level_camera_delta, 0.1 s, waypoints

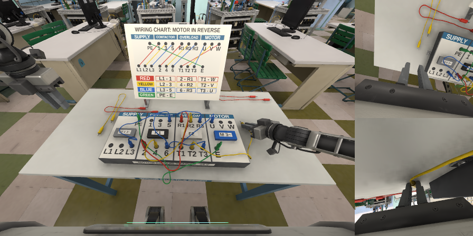R 343 479 353, -29 64 71, -93 0 -38, 12. L -399 280 293, 0 100 -1, 100 0 0, 21. Base. Head 0 50. Camera 495, 0 77 64, 100 0 0

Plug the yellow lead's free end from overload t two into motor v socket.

R500480501499501501494 L500500501 B499500500 E499500
